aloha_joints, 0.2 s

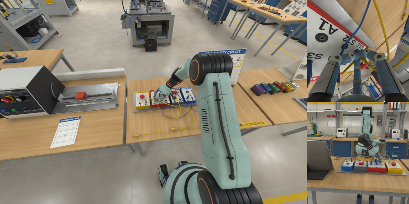R joints 4 48 83 42 62 -135, 524 105 69, -14 59 -79, -19 77 61, 1, tips 0 -4 142, 10 3 145, -10 3 145. Torso joints 275. Base. Camera 44 200 715, 58 -8 -81, -14 -99 0
[0.075, 0.831, 1.448, 0.729, 1.088, -2.354, 0.01, 0.000, -0.004, 0.142, 0.010, 0.003, 0.145, -0.010, 0.003, 0.145, 0.275, 0.000, 0.000, 0.000]

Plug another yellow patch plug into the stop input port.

[0.076, 0.842, 1.441, 0.729, 1.084, -2.357, 0.00, 0.000, 0.000, 0.140, -0.004, -0.002, 0.137, 0.004, -0.002, 0.137, 0.275, 0.000, 0.000, 0.000]
